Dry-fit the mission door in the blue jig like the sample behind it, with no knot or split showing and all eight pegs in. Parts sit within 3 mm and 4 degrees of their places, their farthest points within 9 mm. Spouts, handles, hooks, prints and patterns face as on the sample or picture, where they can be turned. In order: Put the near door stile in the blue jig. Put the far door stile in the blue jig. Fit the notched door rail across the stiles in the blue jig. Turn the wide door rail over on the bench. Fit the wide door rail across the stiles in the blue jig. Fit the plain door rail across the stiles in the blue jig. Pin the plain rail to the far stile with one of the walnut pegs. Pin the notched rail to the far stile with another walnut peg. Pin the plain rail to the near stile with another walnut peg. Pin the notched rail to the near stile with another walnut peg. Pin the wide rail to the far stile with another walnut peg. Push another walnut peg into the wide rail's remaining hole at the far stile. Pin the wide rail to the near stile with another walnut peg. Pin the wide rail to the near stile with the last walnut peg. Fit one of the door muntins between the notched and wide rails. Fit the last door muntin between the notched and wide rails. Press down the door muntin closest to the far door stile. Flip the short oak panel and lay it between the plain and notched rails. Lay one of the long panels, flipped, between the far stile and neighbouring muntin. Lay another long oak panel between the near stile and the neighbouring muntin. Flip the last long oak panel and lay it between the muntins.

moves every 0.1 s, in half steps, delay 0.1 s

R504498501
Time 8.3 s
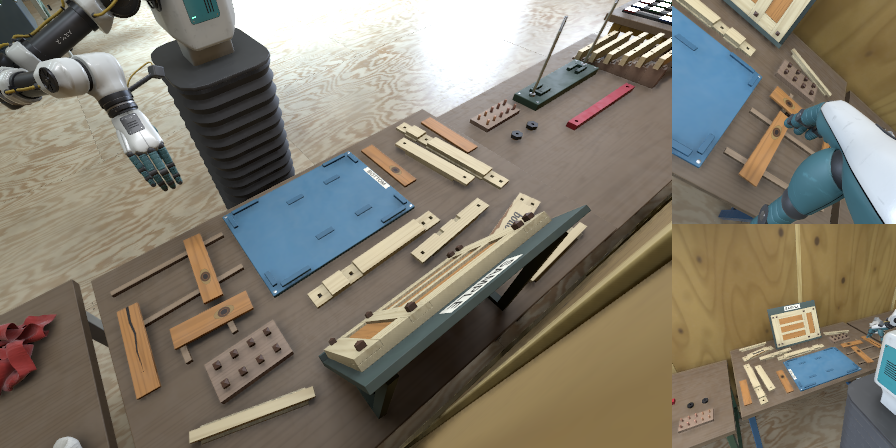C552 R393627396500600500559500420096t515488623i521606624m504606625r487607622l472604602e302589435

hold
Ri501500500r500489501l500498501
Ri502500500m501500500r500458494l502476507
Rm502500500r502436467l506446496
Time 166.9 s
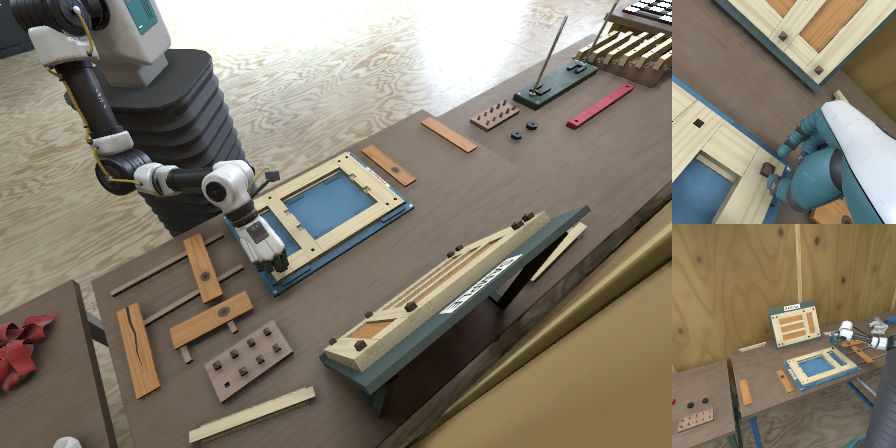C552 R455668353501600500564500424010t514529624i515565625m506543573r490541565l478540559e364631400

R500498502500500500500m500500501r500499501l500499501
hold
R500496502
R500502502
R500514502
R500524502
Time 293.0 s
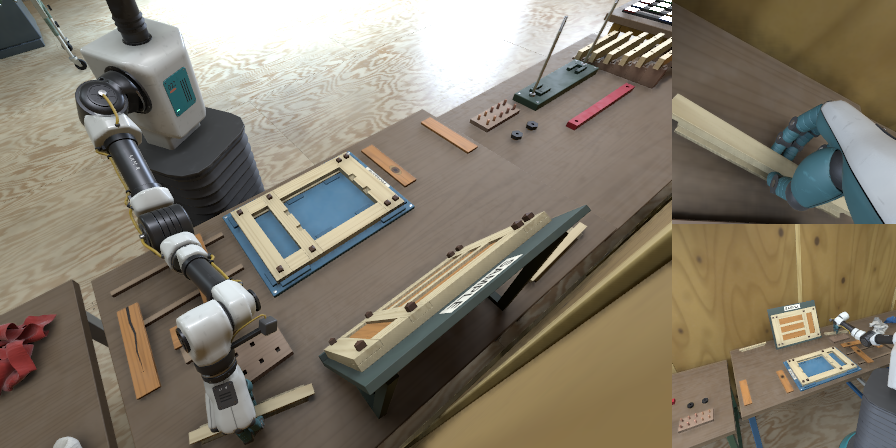C552 R449679276500600500531500405016t515532624i524562625m506565626r491540562l479539556e395643364

R497442505i498491497r499500497l500500498
R493438513500498500500
R489442524500494500500
R481462541500490502500r500501498l500501498
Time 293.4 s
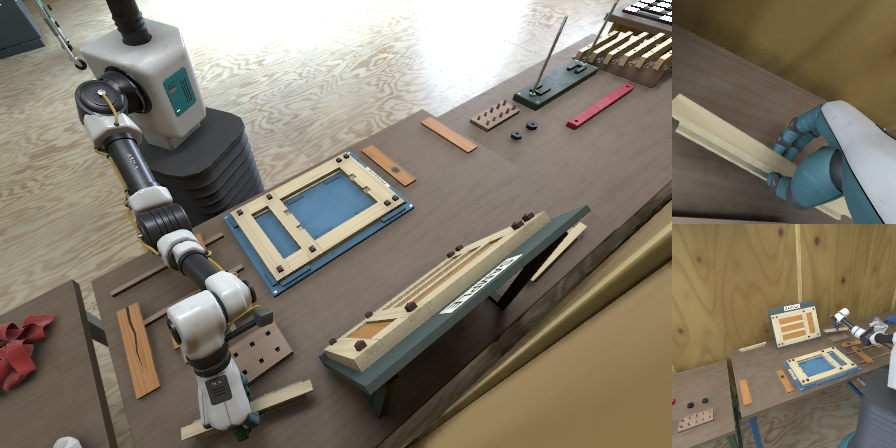C552 R449670276500600500532500405016t515532624i523561625m506564626r490540559l479540553e395642363

R476480552500488500500
R477494550500488500500
R482494537500490500500
R491496521r500502499l500501499
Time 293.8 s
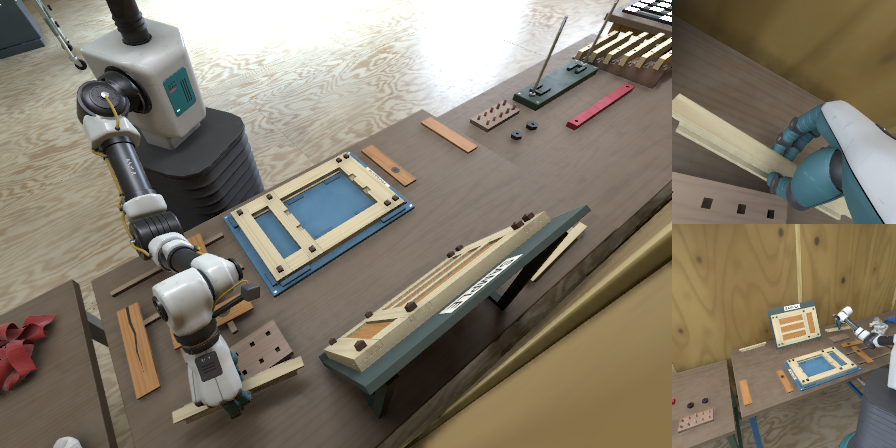C552 R444665285500600499539499408016t515532624i523561625m506564626r490541557l478541551e385650363

hold
R499496504502500500500
hold
hold
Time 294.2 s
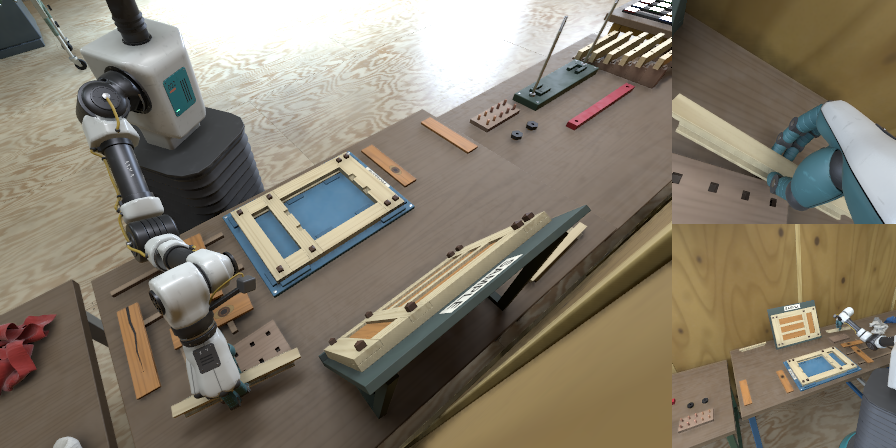C552 R444665287500600500541500409016t515532624i523561625m506564626r490542556l478542551e384650363

B500502500
B501508500
B502518500
B503528499
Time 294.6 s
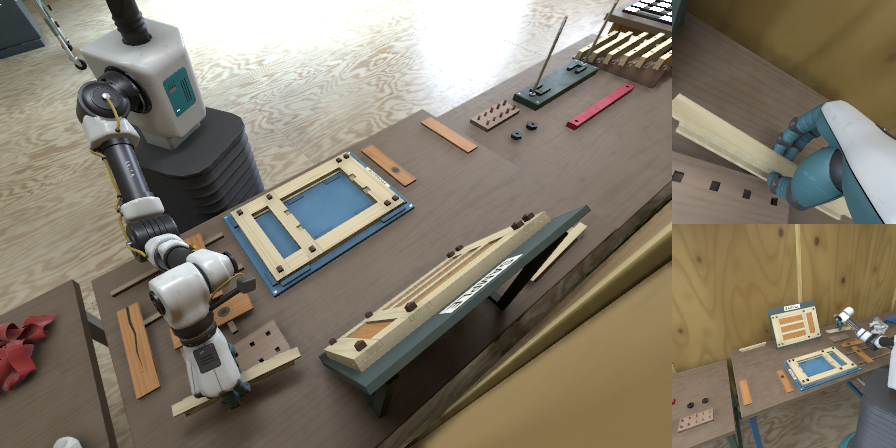C552 R444665288500600501540501409016t515532624i523561625m506564626r490542556l478542551e386650366

R504492509 B504537499
B505546499
B506552500
B507559499
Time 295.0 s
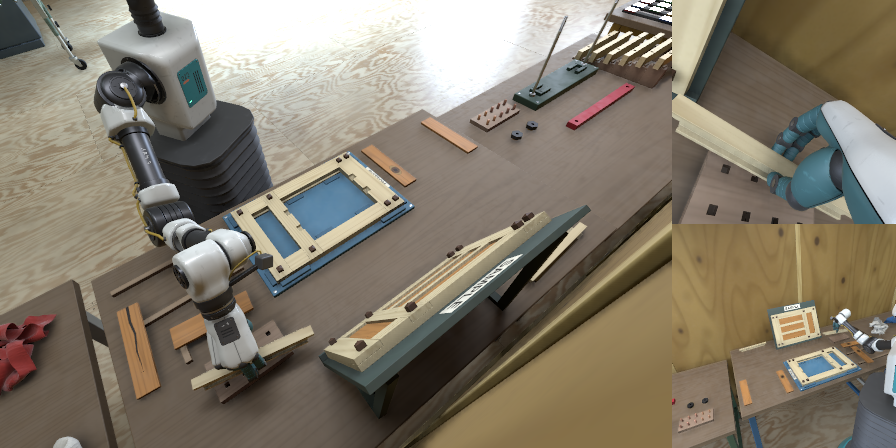C552 R451665300500600500540500409016t515532624i523561625m506564626r490542556l478542551e392650377

B507564499
B507567499
B508570499
B508572499
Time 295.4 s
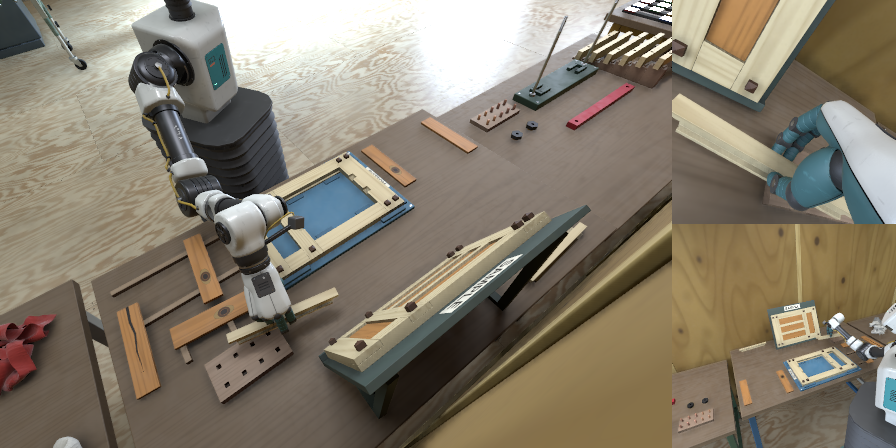C552 R464665323500600500540500408016t515532624i523561625m506564626r490542556l478542551e405650399

B508573499
B508570499
B508567499
Rt503517495m500488494r499501500 B507564499
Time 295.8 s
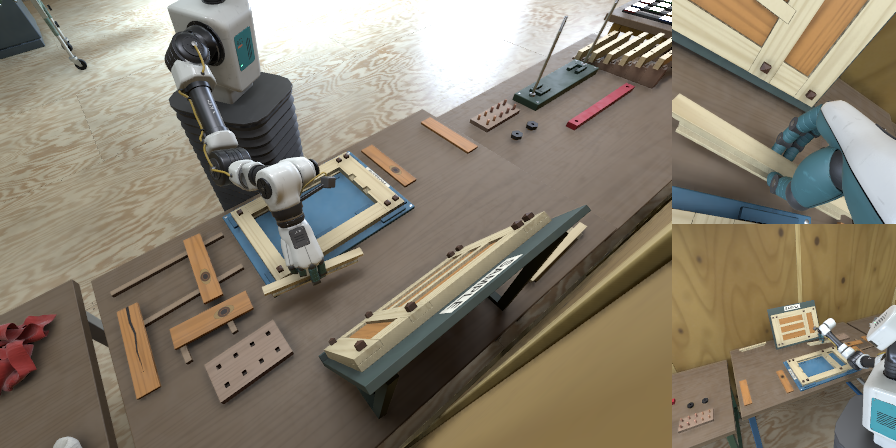C552 R480665349500600500540500408016t515532624i523561625m506564626r490542556l478542551e420650425

B506559499
B506552499
B505545499
B504537499
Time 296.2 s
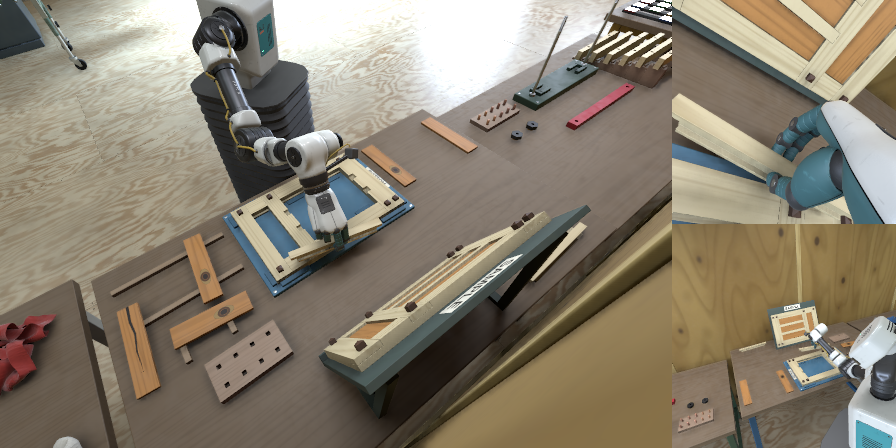C552 R492665370500600500540500408016t515532624i523561625m506564626r490543556l478542551e433650446

B503529500
B502520500
B501510500
hold
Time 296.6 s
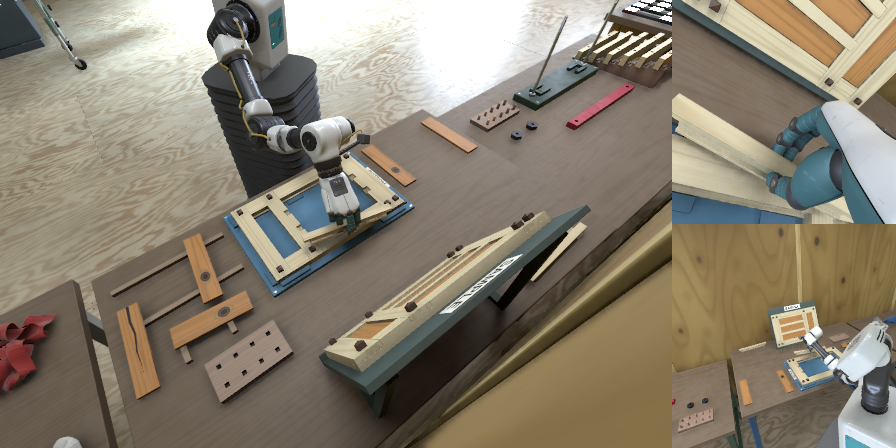C552 R498665381500600500539500408016t516532624i523561625m506564626r490543556l478542551e439650458

hold
hold
hold
hold
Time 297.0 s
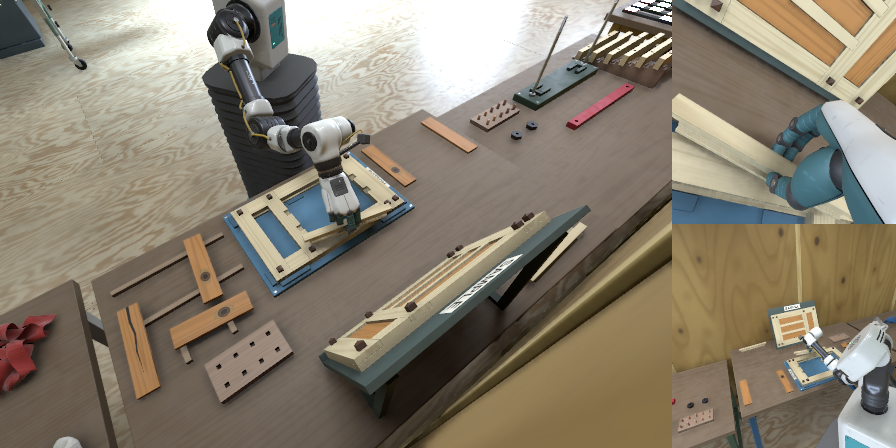C552 R498665380500600500539501408016t516532624i523561625m506564626r490543556l478542551e439650458

hold
hold
hold
R496488507500498500500
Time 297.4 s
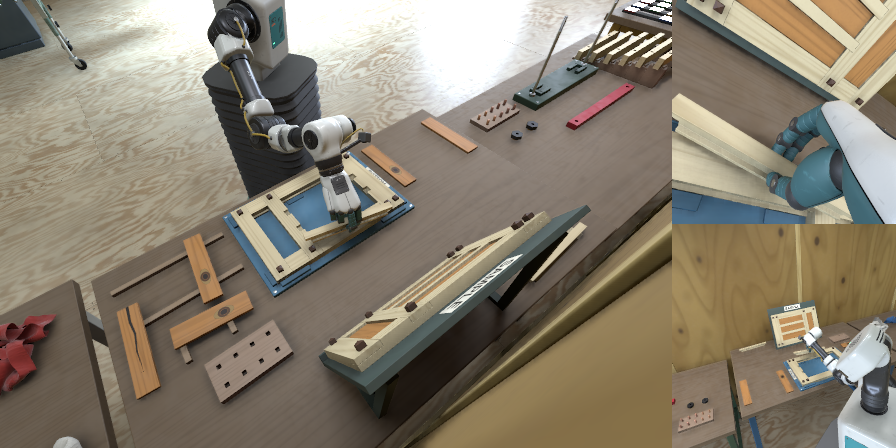C552 R499665381500600500539500408016t516532624i523561625m506564626r490543556l478542551e440650458

R492482517500496500500
R482486537498490498500
R471494557499484496500
R461502575501480494500
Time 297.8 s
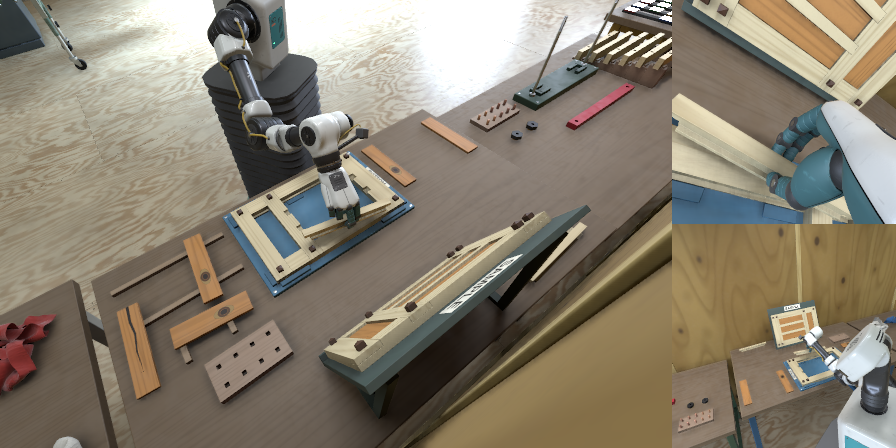C552 R497663384500600500542500409016t516532624i523561625m506564626r490543556l478542551e436651457

R459502583501476494500
R465508574501480496500
R476514556503484497500
R487522532
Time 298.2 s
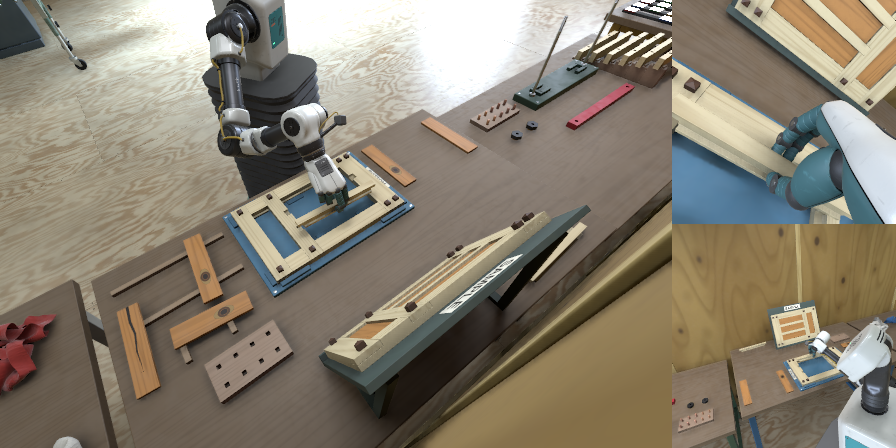C552 R489665400504600500555498417016t516532624i523561625m506564626r490543556l478542551e410655455

R495522513
R499514504
R500504502
hold
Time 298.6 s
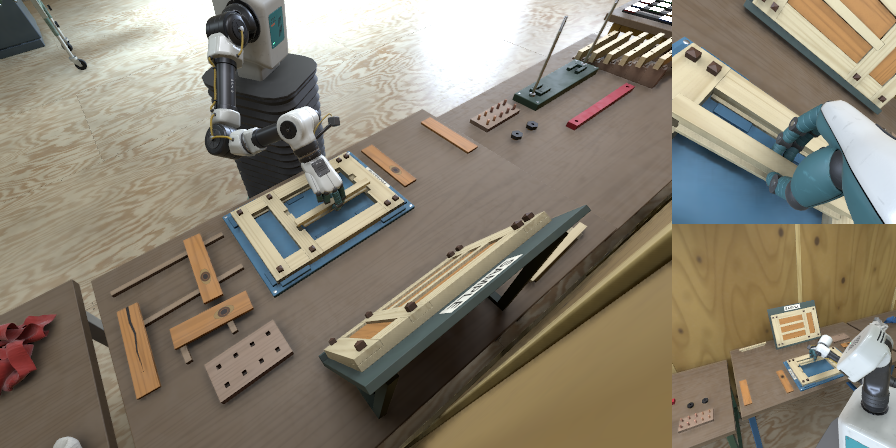C552 R488669402504600501558498418016t516532624i523561625m506564626r490543556l478542551e407655456

hold
R500498502498500500500
R502500502496500501500
R502502502494500501500
R502502502494500501500i499492497m499487493
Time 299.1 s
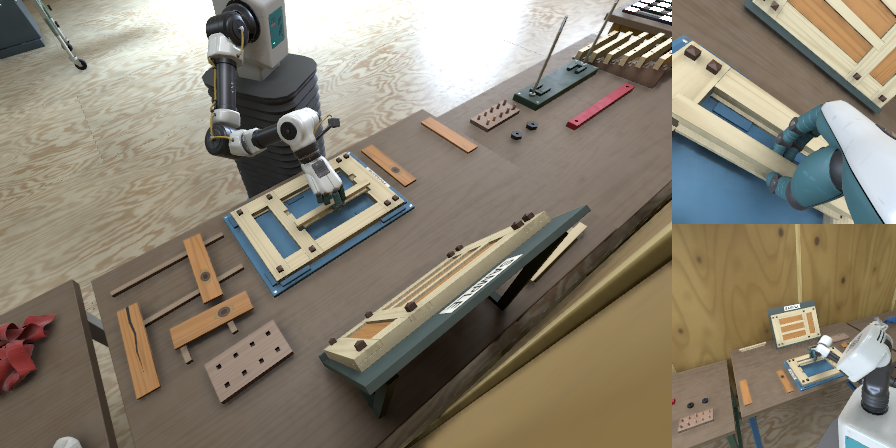C552 R488670402504600500557498418016t516532624i523561625m506564626r490543556l478542551e407656456

R502500502
hold
hold
hold
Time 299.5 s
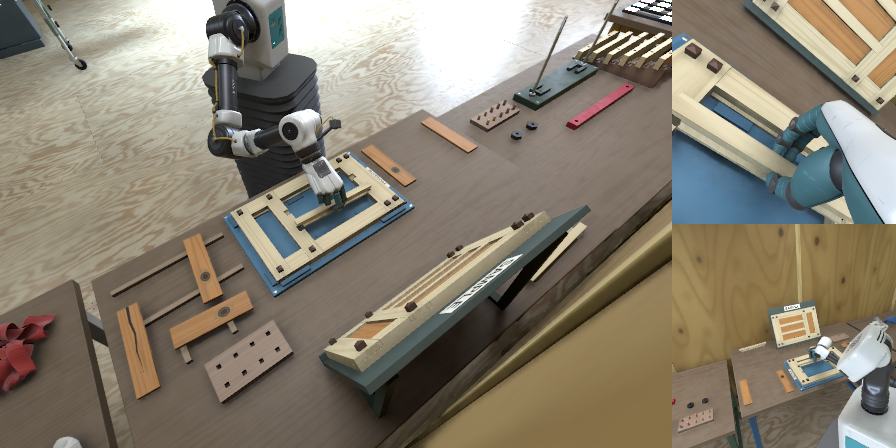C552 R489671402504600498558496418016t516531624i523561625m505564625r490543556l478542551e408657457

hold
R500496502500498498500
R500496502502496498500
R500496502502494498500
R500496502502496498500
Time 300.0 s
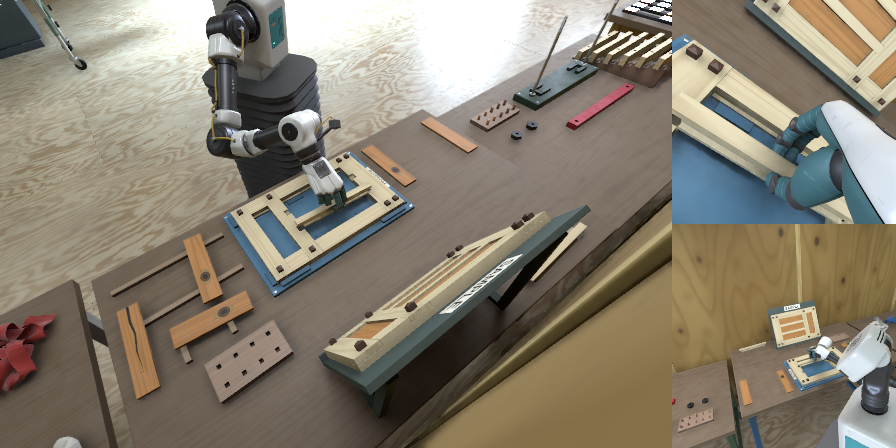C552 R489671402505600498559496419016t516531624i523561625m505564625r490543556l478542551e407657457

R500496502502498498500
hold
R500496502
hold
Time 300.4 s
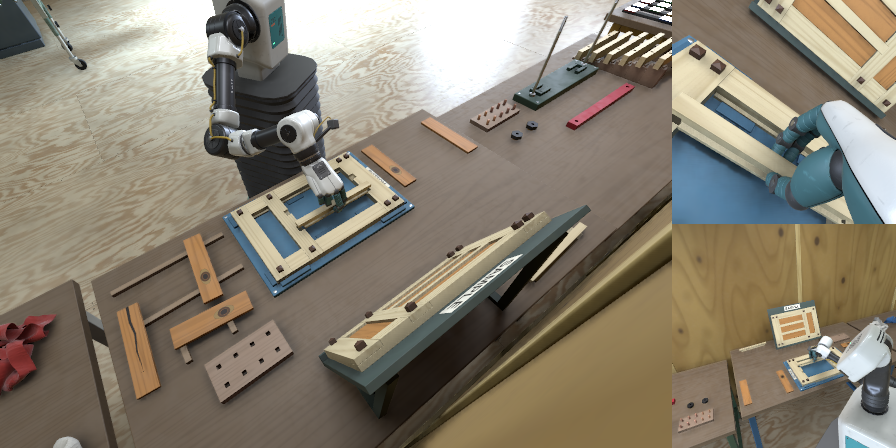C552 R489671402505600500560497420016t516531624i523561625m505564625r490543556l478542551e406656456

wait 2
R500500502500498500500t501518494i499493498m500488494
R500502502
R500506502
R499504504
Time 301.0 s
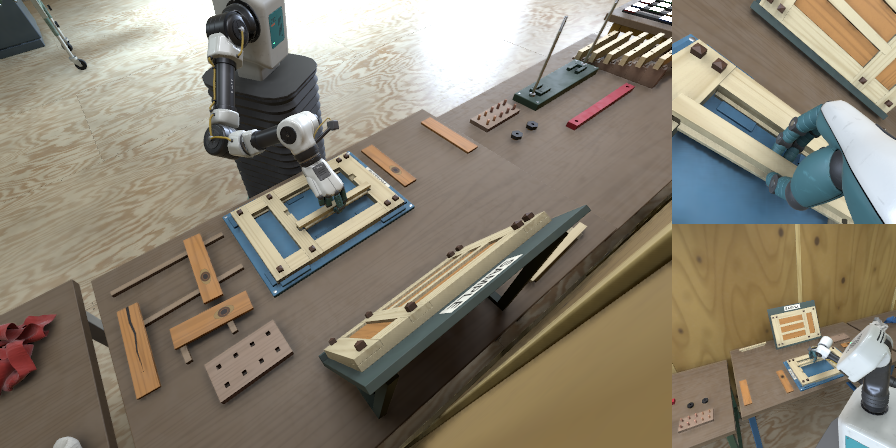C552 R489672402505600500561497421016t516531624i523561625m505564625r490543556l478542551e406656456

R499502504
hold
hold
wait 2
R500498500
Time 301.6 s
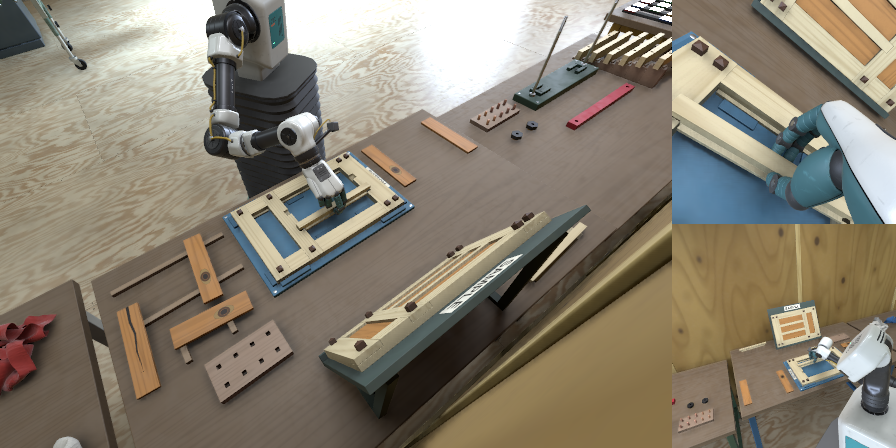C552 R489673402505600500561497421016t516531624i524561625m506564625r490543556l478542551e405656457

hold
hold
Rt500518494i499491497m500495498
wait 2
R500502502m500494498
R500506502498502500500
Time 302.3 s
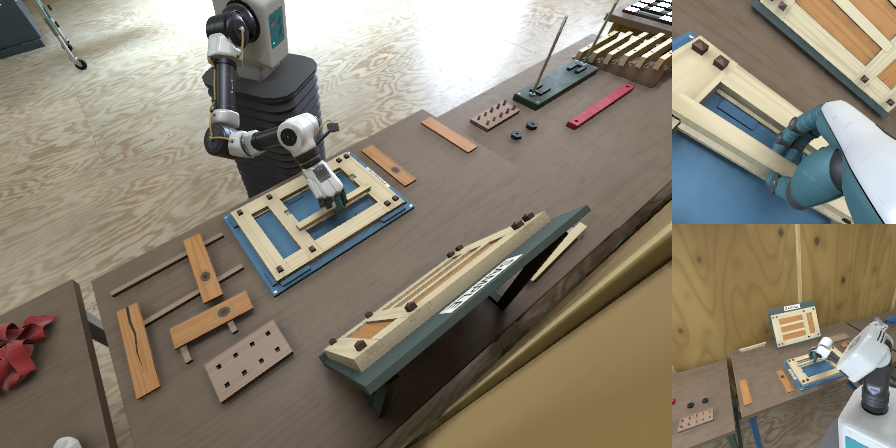C552 R489673402505600500561497421015t516532624i524561625m506561624r490543556l478542551e406656457

R499510504
R499508504
hold
hold
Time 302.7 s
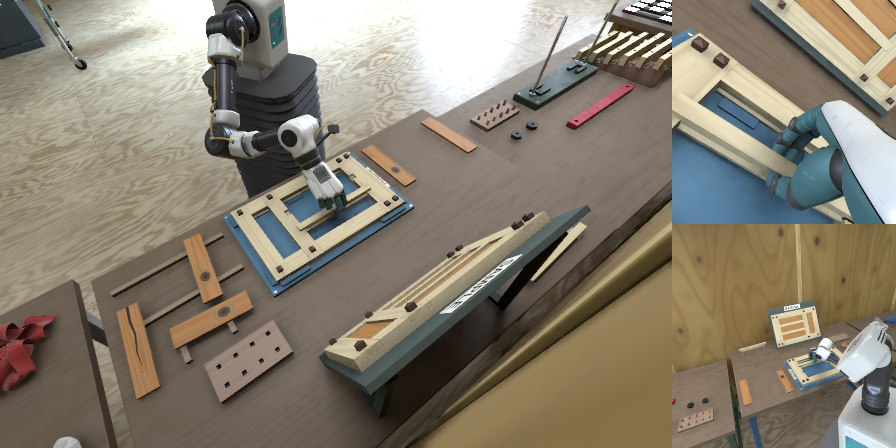C552 R489674402506600499560496420015t515532624i524561625m506561624r490543556l478542551e405657458

R500502502502500500500
R500498502
R497498503
R497498505
hold
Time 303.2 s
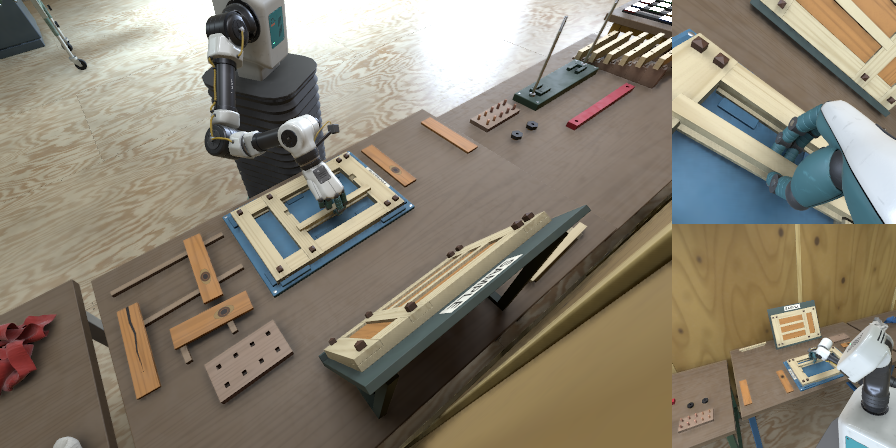C552 R489674402506600500560497420015t515532624i524561625m506561624r490543556l478542551e405657457

R500500502
R502500498
hold
R502502498500502500500
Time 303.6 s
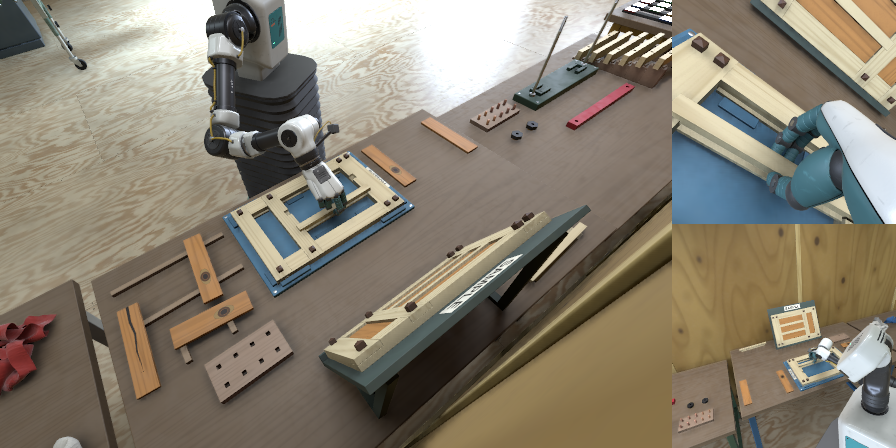C552 R489674402506600500560497420015t515532624i524561625m506561624r490543556l478542551e405657457

hold
R500502500500502500500
Rt502518494i498491497m500494498
hold
hold
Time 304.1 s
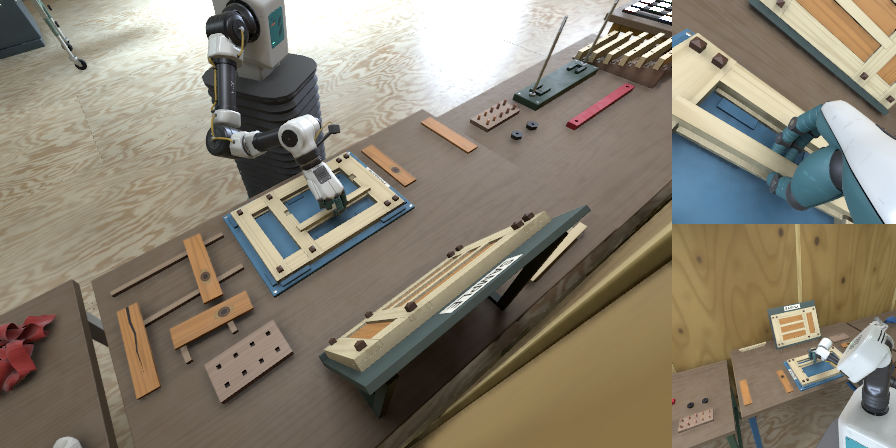C552 R489674401506600500559496419015t515532624i524561625m506561624r490543556l478542551e406657458

R500494502
R500486502
R500478502
R500474502
R500480502
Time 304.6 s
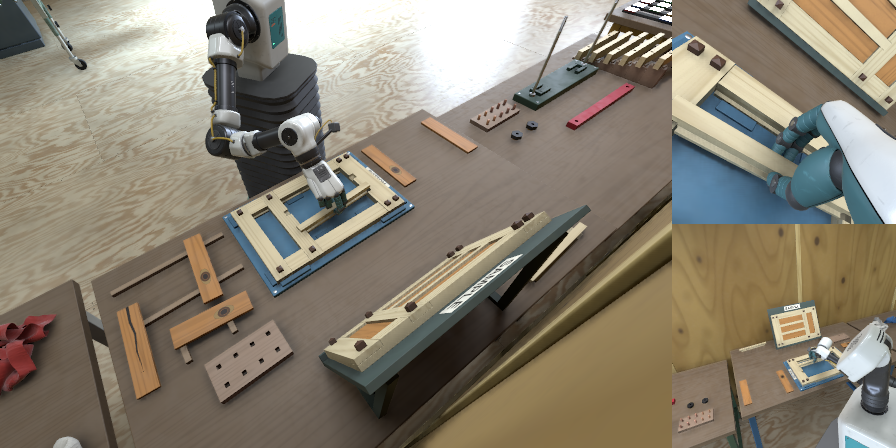C552 R489672401506600500559497419015t515532624i524561625m506562625r490543556l478542551e406657457

hold
hold
hold
R499496504498502502500
hold
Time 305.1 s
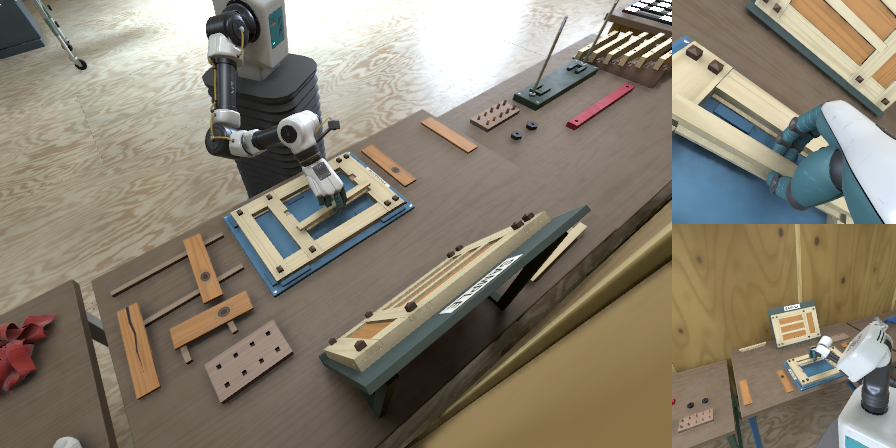C552 R489671401506600500559497419015t515532624i524561625m506562625r490543556l478542551e406656456

R499494506498504502500
R499494506498504502500
R499494504495504503500
hold
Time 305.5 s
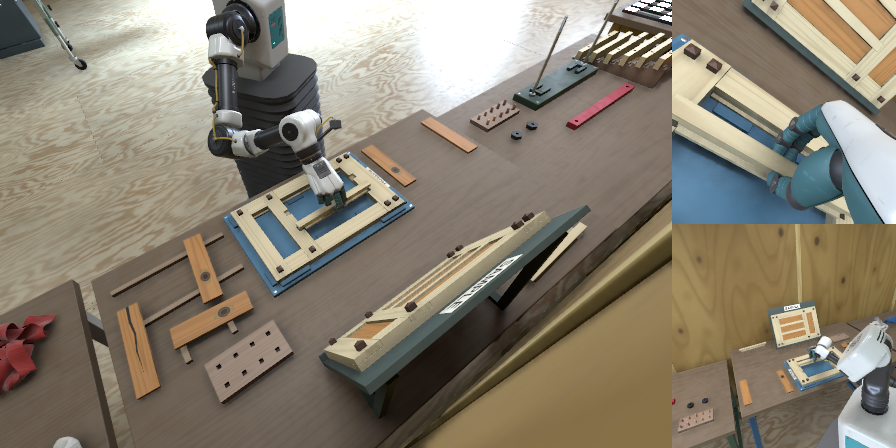C552 R489671402504600498557496418015t515532624i524561625m506562625r490543556l478542551e408658458

R499496504498502502500t503517495
R499496504
hold
hold
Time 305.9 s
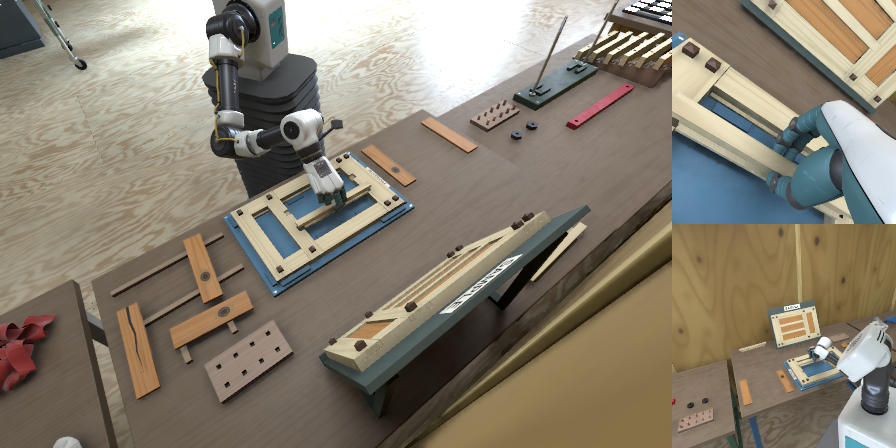C552 R489671402503600497556495417015t516532624i524561625m506562625r490543556l478542551e409658458

hold
R500498502500498500500
R500502502500496500500
R500506502
R500506502
R499504504
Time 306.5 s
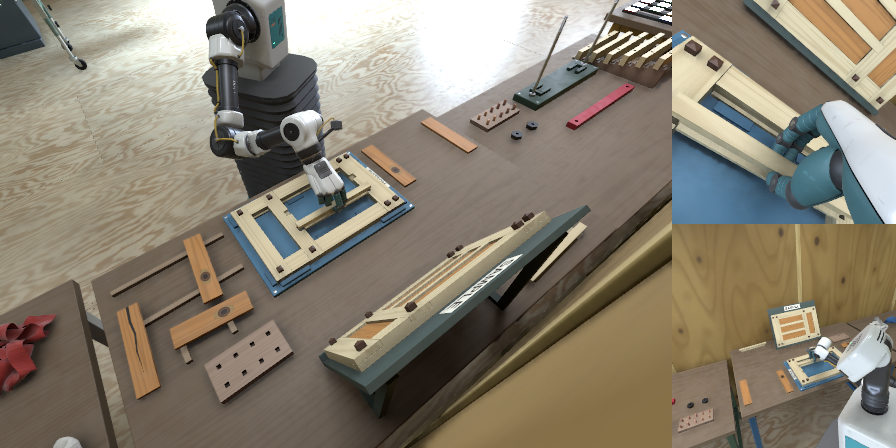C552 R489672402503600497557496418015t516532624i524561625m506562625r490543556l478542551e409658458

hold
hold
hold
R500502502
R500506502
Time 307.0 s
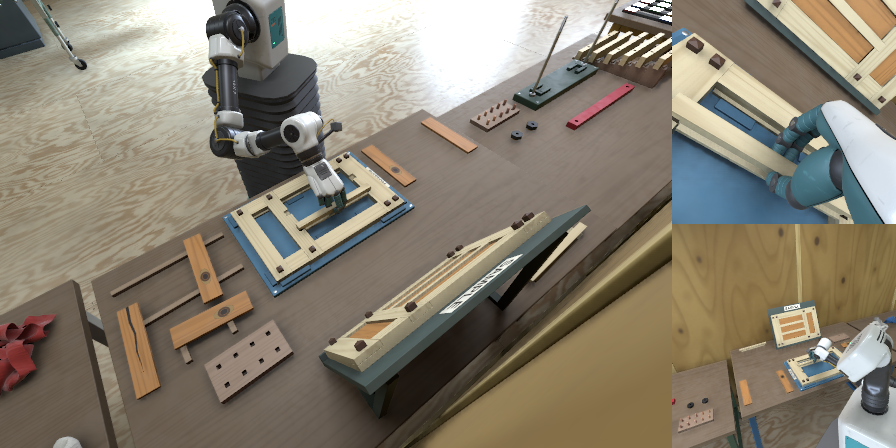C552 R489673402503600497557496418015t516532624i524561625m506562625r490543556l478542551e408659459

R499510504
R499508504
R500506502
R500500502
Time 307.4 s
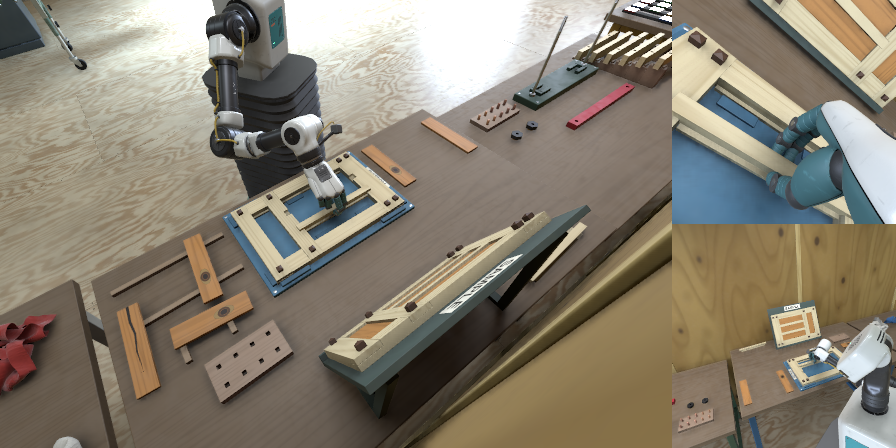C552 R489675402503600497557496418015t516532624i524561625m506562625r490543556l478542551e408660459

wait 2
Rt501509498i499495499m500497499
Rt499500500i500499500m500499500
Rt500498500i500502500m500502500
Rt500496500i500504500m500504500
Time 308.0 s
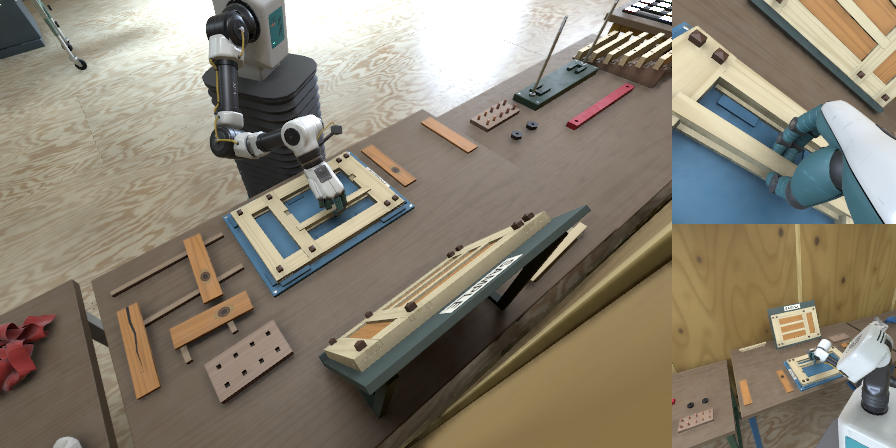C552 R489675402503600497557496418018t515530625i524562626m506563625r490543556l478542551e408660459

Rt500494500i500506500m500506500r500499502l500499501
Rt500494500r500500504l501498505
Rt500497500r500499505l500499504
Rr501497505l501498504
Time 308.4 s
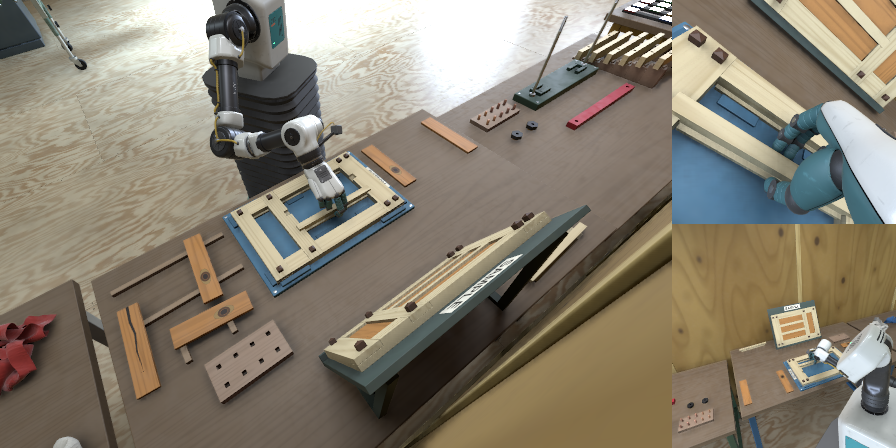C552 R489675402503600497557496418029t515525625i524568626m506568625r490543559l478540553e408660459

R500490502r500497504l501499504
R500476502r500498503l501499504
R500464502r500500502
R499462504r500500502
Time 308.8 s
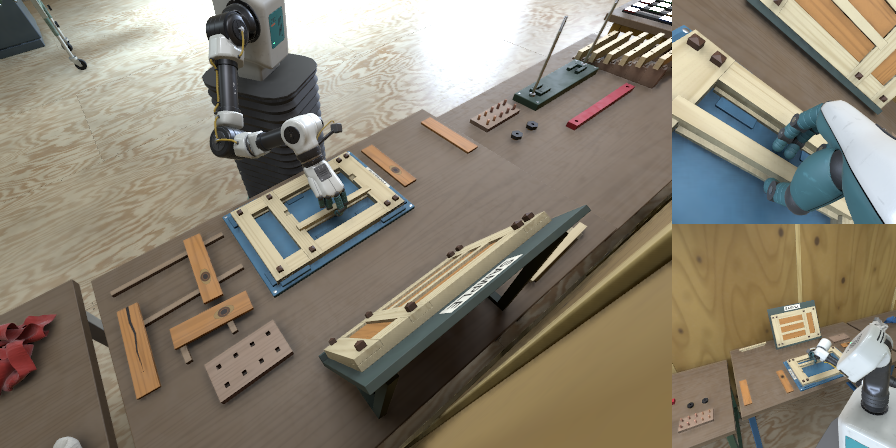C552 R489673402503600497557495418029t515525624i524568626m506569625r490540564l479539558e408659459

R499470504l500500501
Rr500500502
hold
hold
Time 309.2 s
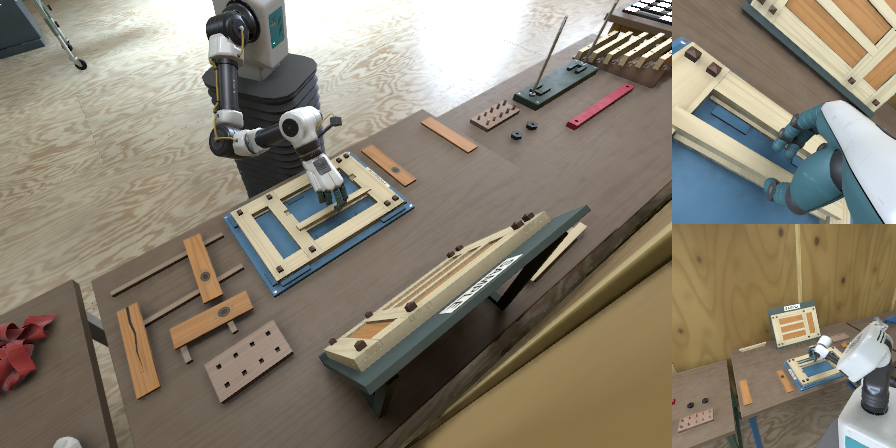C552 R489669402503600497557496418029t515525624i524568626m506569625r490540566l478539559e409657457

Ri500501500
Rt499493501i500510500m500504500
Rt498474501i500525499m500515501r499502515l501499505
Rt498457494i499549488m499541494r497525541l499507530
Rt500449482i497547484m498549488r495565546l494541545
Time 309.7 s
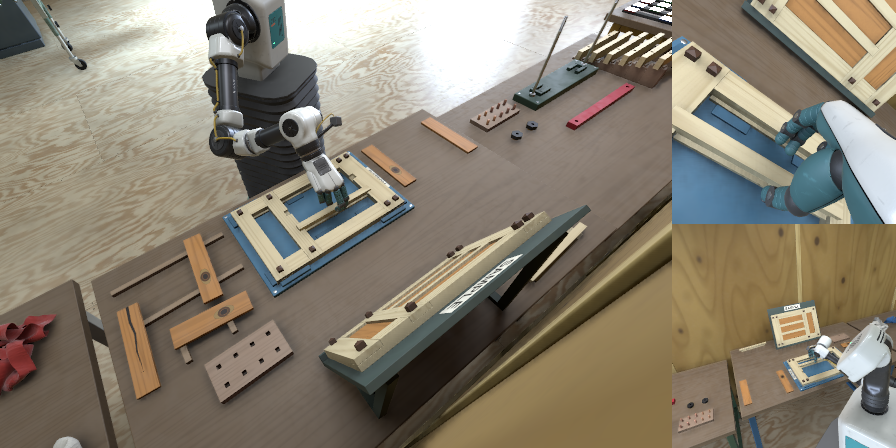C552 R489669402503600497557496418056t514510626i524585626m506578626r490539574l479538562e409657457

Rt501464483m498542485r498582525l489578525
Rt500479487i498517489r500563502l491579496
Rt501490492m499512492r502530492l494549480
Rr501514492l500517486
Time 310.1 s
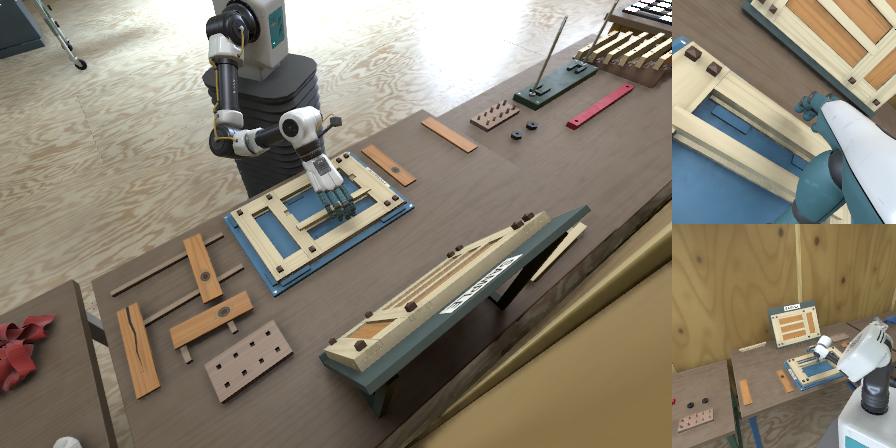C552 R489669402503600497557496418096t514466609i521627609m504626611r487620610l469616593e409657457

R500494502t501503502i500497504m500496504r500500502l503498502
R503484505500492500500t500505504m500496504r500498503l503498502
R507470506500482502500t500505504i500495504m500496504r500497503l502497503
R512452511500466502500t500505504i500494504m500496503r500498502l501498502
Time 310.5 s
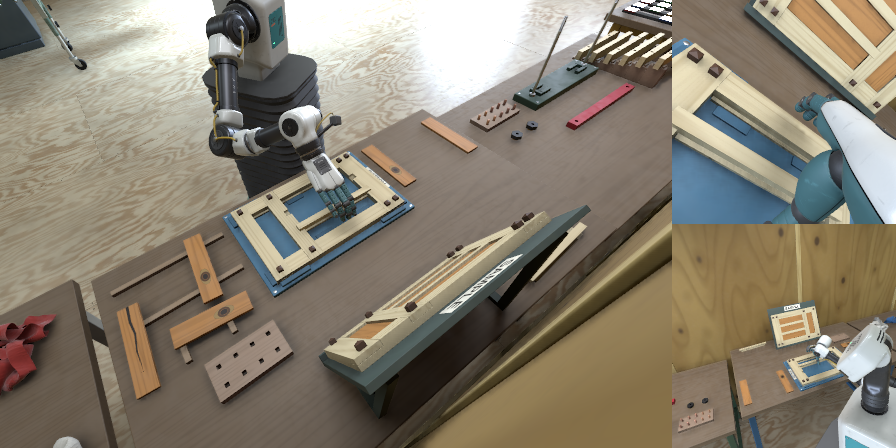C552 R489667402503600497560496420096t515467610i521626611m504625613r488624610l471620589e409657457

R519438514502452502500
R523434517502442502500
R526438520502434502500t499500500
R526450520502432502500t500507504i500496502m500498501
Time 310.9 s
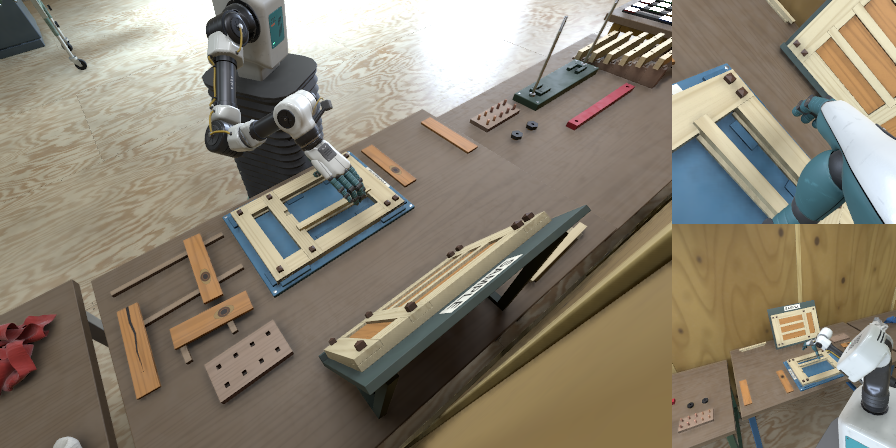C552 R493657405502600498583498444096t515471613i521621614m504622615r488623611l471618591e410650452

R526462520502430502500t500501501i500501500m499500500
R524482520502430502500t500506503i500496502m500498501
R524500520502430502500t500497498i500502499m500501499
R524520522500432502500m500501500
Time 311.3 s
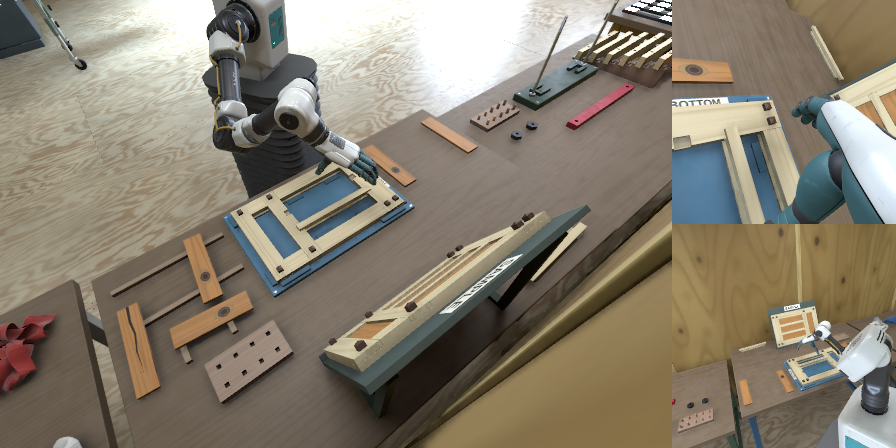C552 R498651408500600500599500489096t515475616i521619615m504620616r488622611l471618591e417644449

R524536522500432502500t500497498
R524550522497432503500
R524558522497434503500
R520562519498444502500
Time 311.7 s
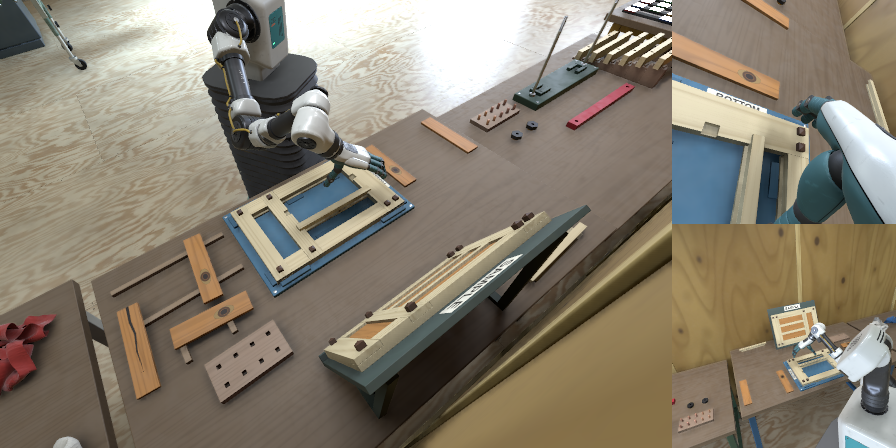C552 R503660412498600499594502535096t514473614i521621614m504622616r488622611l471618591e430644451

R513558515498456502500
R506550510498474502500
R501538504
R500520502
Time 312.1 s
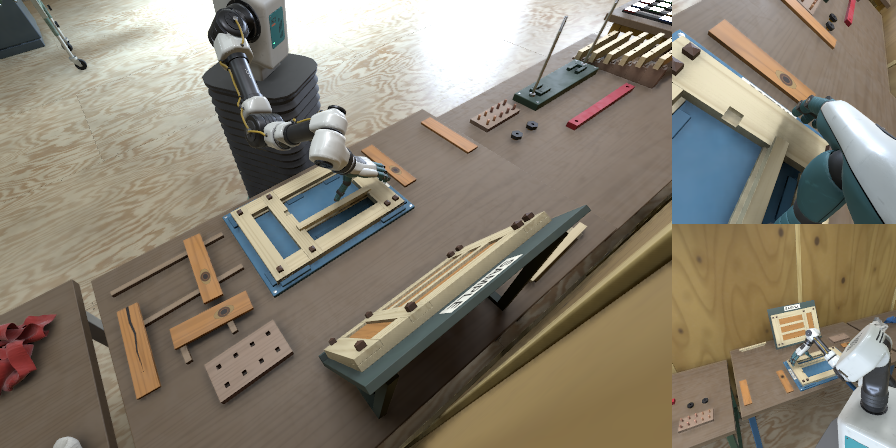C552 R506671414497600498581504558096t514473614i521621614m504622616r488622611l471618591e439646454

hold
hold
hold
R497504503500500498500
R497510503503500497500
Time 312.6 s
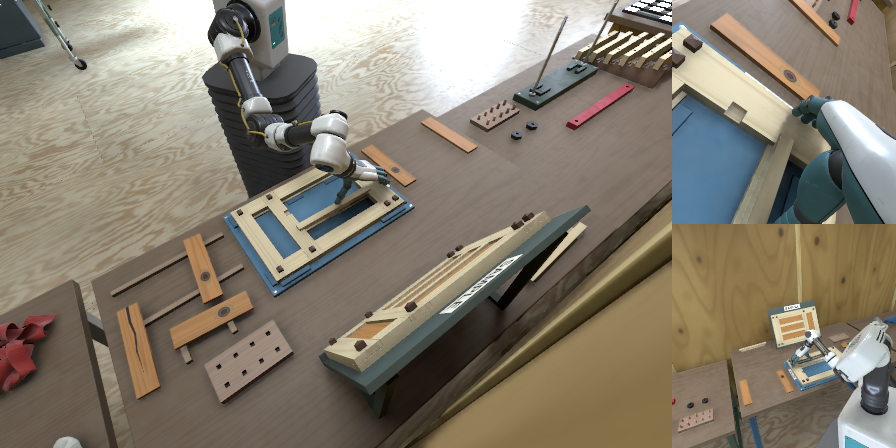C552 R506673414497600498581504558096t514473614i521621614m504622616r488622611l471618591e439646455

R495514503503500497500
R497514503503500497500
R497518503503500497500t502499500
R497522505
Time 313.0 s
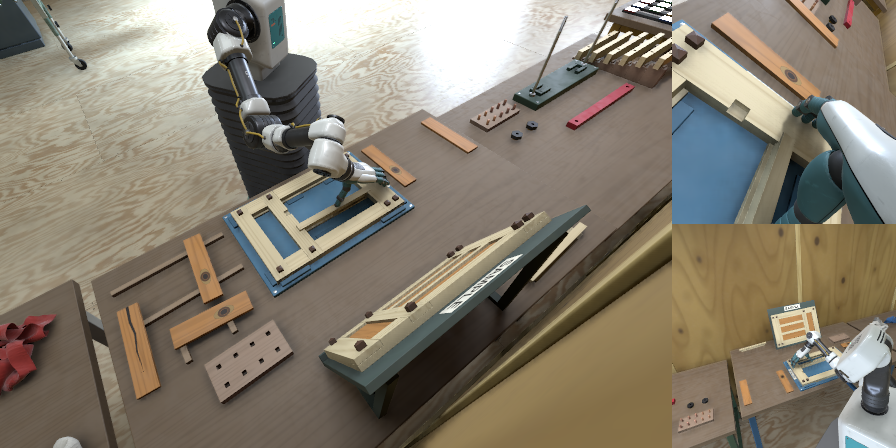C552 R506675414500600499581500558096t513473614i521621614m504622615r488622611l471618591e437647455

R497524505t503499500m501499501
R497526505
R497528505499500506500t502500500
R494532507498500508500t502501500m501499502
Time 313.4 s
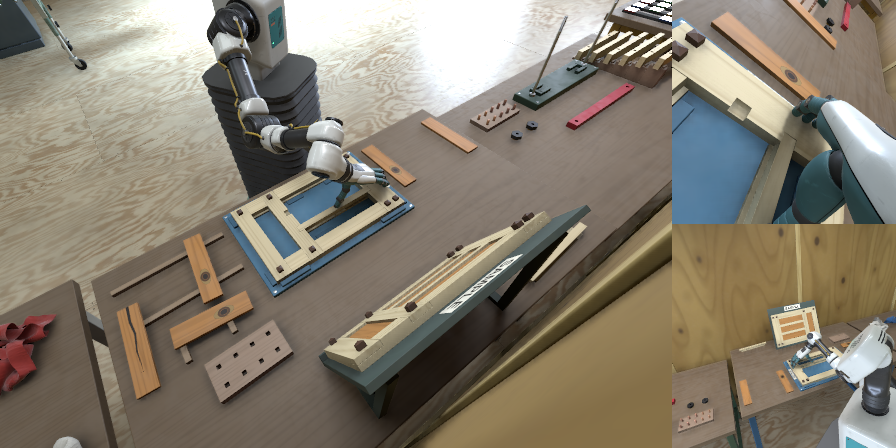C552 R506676414502600499581499558096t515471614i521621614m504622614r488622611l471618591e436648455

R494534507m501499503
R496536507500500510500
Rt503500500m502497505
Ri501499501m502496505
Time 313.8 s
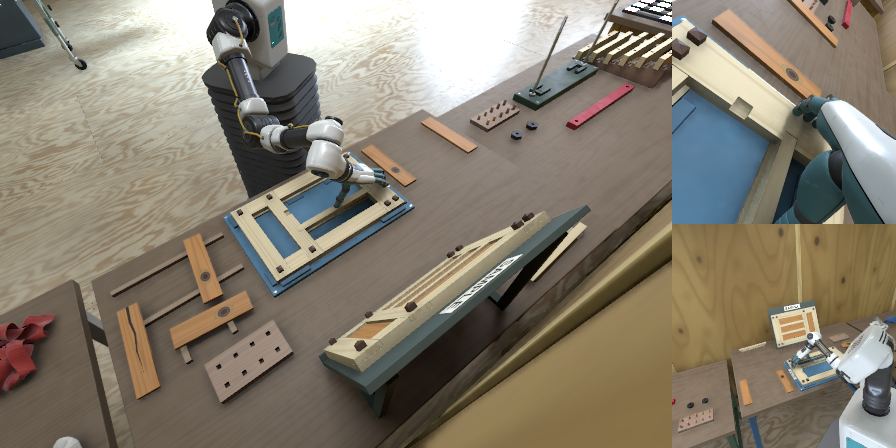C552 R505677414502600498582500558096t514473614i521622614m503624613r488622611l471618591e436648455

Rt504500500
Rm502496505
Rt504500500i500499501m502495506
R496528507
R499514506t505500500i500499501
R499494504500500510500i500499500m502495505
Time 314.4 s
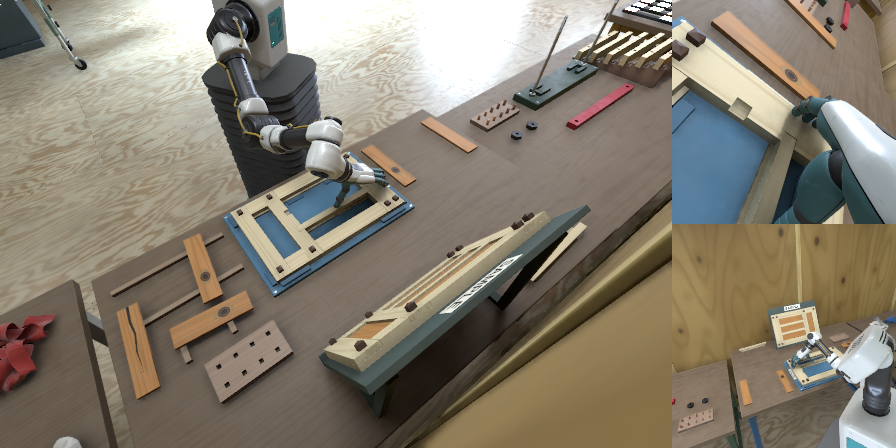C552 R505676414502600499582499558096t514473614i521621615m503623615r488622611l471618591e436648455

R499472504m502494505
R499456504499500506500t502499499i500500499m502495503
R499448504500500502500t498500500m500498500
R497458505500500498500m499503497
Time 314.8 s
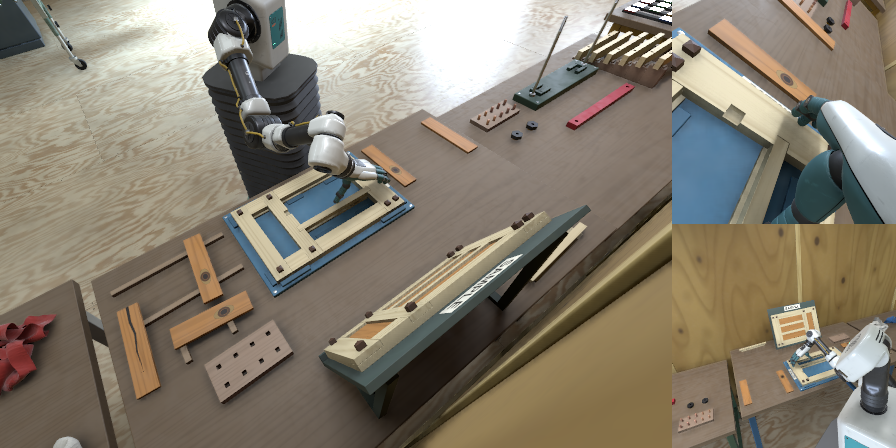C552 R506670414500600500582500558096t517472614i521620614m506618620r488622611l471618591e438645454

R495478503i500501500m499504496
Rm499503497
hold
hold
